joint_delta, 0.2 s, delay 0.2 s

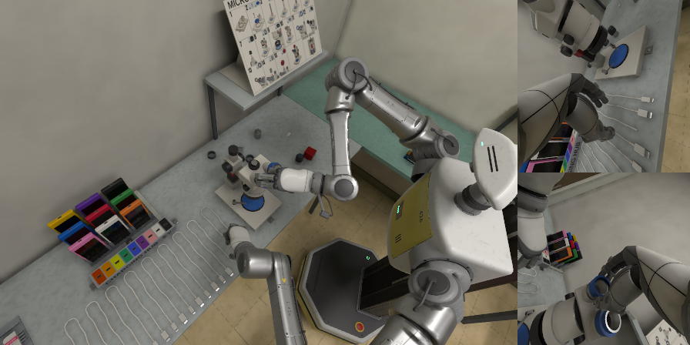R joints 111 32 -99 131 28 -102 94, 580 63 301, 70 -28 -66, 70 47 54, 39, tips 14 23 134, 26 78 136, 7 78 135, -11 47 60. L joints 55 73 -61 124 60 -46 2, 627 231 96, 32 13 -94, -43 90 -3, 51, tips 13 -17 134, 25 -85 136, 7 -85 135, -11 -43 72. Torso joints 683. Base. Camera 501 491 995, 13 -54 -83, -94 -34 7

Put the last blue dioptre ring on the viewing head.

R488503488491480511499485t499516496i499491498m500493497r500499500 L500500500500500500500501t500500500i500500500m500500500r500501499 B500500500
